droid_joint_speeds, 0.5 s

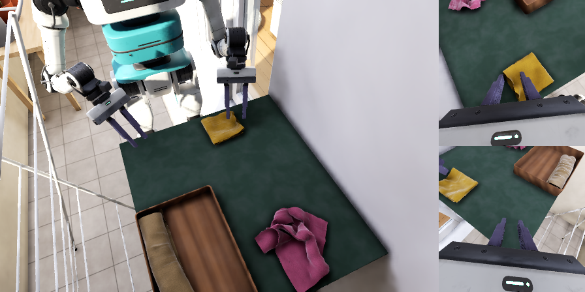R joints -4 24 -14 137 28 -84 4, 414 -143 69, 54 35 -77, 50 -87 -5, 33. L joints 4 11 -3 130 20 -102 -8, 441 203 63, 46 -19 -86, -38 -92 0, 46. Torso joints 378. Base. Camera 1019 -73 784, -54 19 -82, 38 93 -3

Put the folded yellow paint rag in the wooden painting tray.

[0.00, 0.00, 0.00, 0.00, 0.00, 0.00, 0.00, 0.74, 0.05, -0.22, 0.03, -0.03, -0.27, -0.09, 0.45, 0.64, 0.000, 0.000, 0.000, 0.000]
